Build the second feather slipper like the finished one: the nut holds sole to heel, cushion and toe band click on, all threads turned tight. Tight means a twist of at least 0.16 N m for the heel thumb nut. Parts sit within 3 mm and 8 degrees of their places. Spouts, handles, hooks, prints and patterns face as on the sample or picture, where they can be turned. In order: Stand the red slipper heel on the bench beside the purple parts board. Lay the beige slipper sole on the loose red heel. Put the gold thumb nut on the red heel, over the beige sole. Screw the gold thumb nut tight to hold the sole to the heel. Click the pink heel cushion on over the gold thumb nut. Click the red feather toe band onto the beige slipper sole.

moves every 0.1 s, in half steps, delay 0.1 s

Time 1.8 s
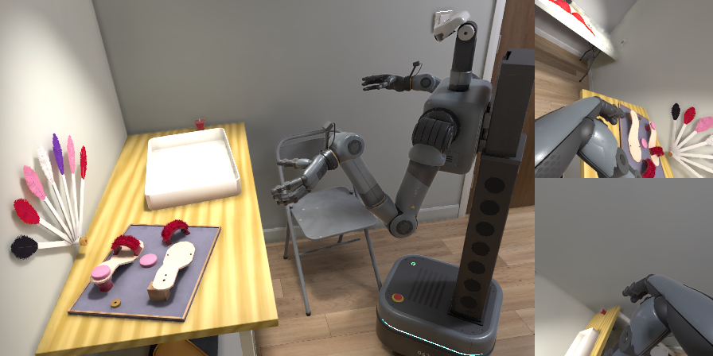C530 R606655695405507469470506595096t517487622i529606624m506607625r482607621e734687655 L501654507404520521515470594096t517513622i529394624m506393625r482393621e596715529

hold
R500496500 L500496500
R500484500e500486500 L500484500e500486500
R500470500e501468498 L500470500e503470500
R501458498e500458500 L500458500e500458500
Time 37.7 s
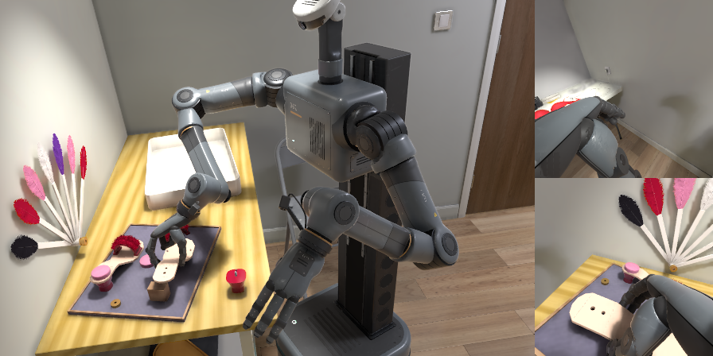C530 R422691470497592462400499505049t516511624i526575625m506578624r487541558e433619572 L490657393456590506540513591096t517513622i529394623m506393625r482393621e588671442

R533430503501496498500e498460506 L470522520482526491500e512490491
R555434504500494500500e498464506 L473520519482526491500
R578450506500494500500e501476496 L472520521483528492500
R592480504501494498500e500496483 L470520520483528492500
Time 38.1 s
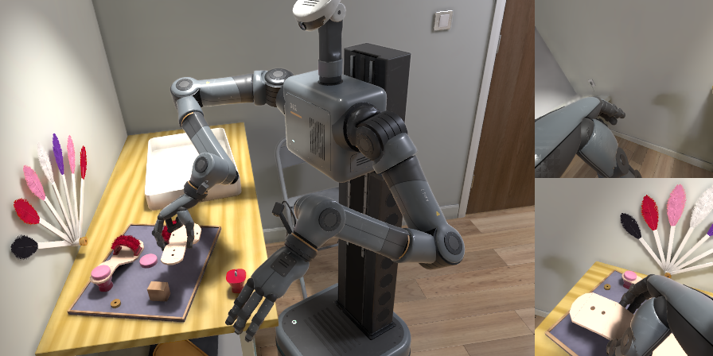C530 R431677471498593462400499502049t516511624i526575625m506578624r487542557e433611573 L484662397464593501559522578096t517513622i529394623m506393625r482393621e590669440

R594518506501494498500e500520470 L470524520482526491500
R582548504501494498500e504534465 L470524520482526491500
R560562503501494498500e505536471 L468520519482526491500
R543560503e504534478 L470520520482526491500
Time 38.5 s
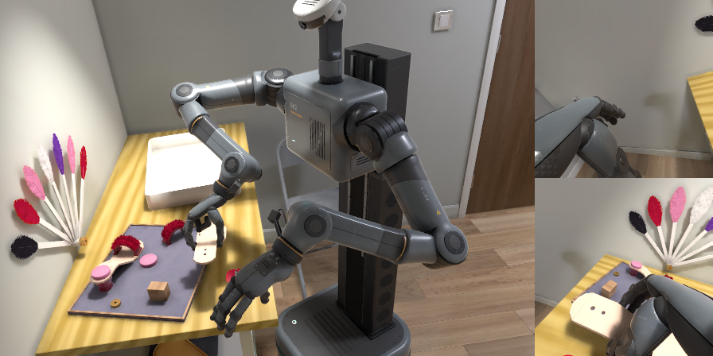C530 R450682472501593463400500498049t517511624i526575625m506578624r487542557e433614568 L477667401470595495575527561096t517513622i529394623m506393625r482393621e590667438

R529544502500498500500 L470522520484526491500
R517524500500498500500 L470522520484528491500
R506510502 L472522521482528491500
L476520519483524492500
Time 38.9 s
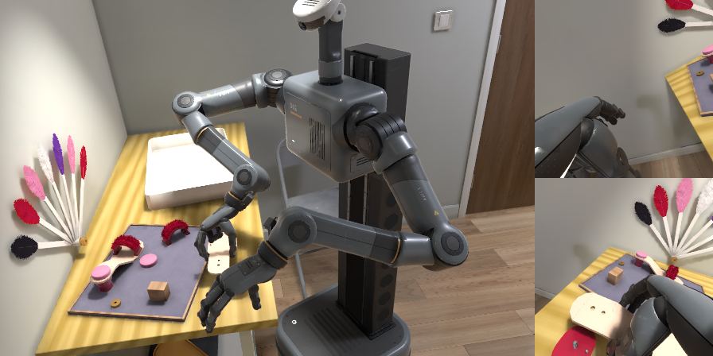C530 R456691472501593463400500496049t517511624i526575625m506578624r487542557e434620564 L471672406475596487587528540096t517513622i529394623m506393625r482393621e588664434

L479514514488518496500
L488508509492510497500
L495502504497504498500
hold
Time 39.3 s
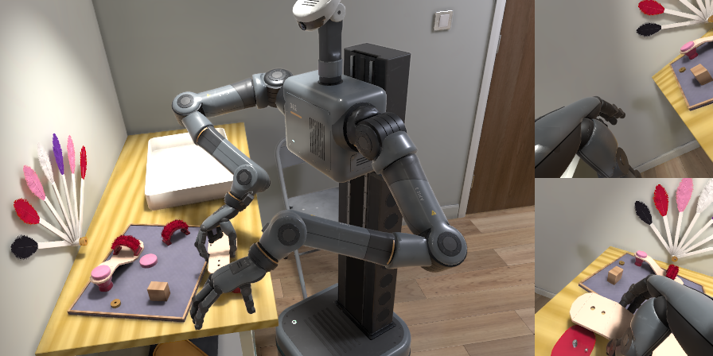C530 R455691472501593463400500496049t517511624i526575625m506578624r487542557e434620564 L467674408477596482592527527096t517513622i529394623m506393625r482393621e586662431

R500500500
hold
R507502500
R520504500
R534508501503502500500
